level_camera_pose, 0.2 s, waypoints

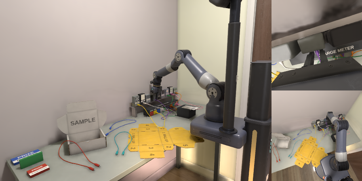R 157 436 1686, -11 99 11, 71 0 71, 20. Base. Camera 549, -1 20 98, 100 4 0
R539609671489599511571500571020 B500500500

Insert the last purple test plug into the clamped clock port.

R539609672489599511571500571025
